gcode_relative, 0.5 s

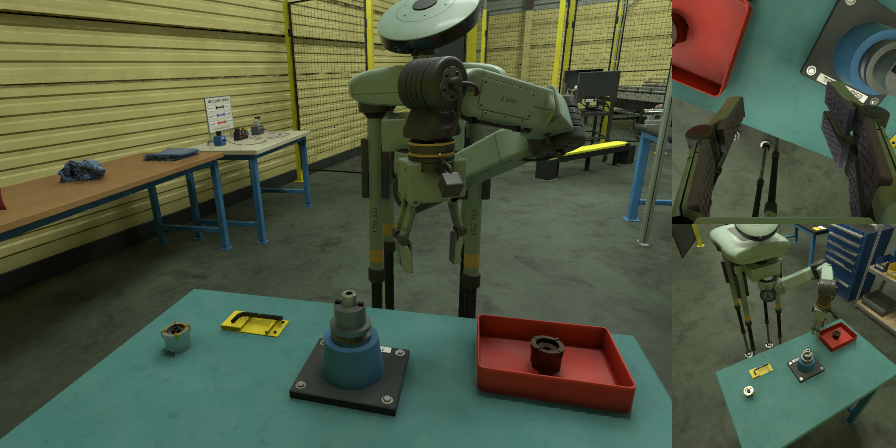R 698 41 190, 0 1 -100, 37 -93 -1, 66. Base. Camera 1308 62 451, -91 -25 -32, -24 97 -5

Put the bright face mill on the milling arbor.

G91 G1 X10.1 Y-121.8 Z5.0 A-0.1 B-0.2 C15.9 S66.0
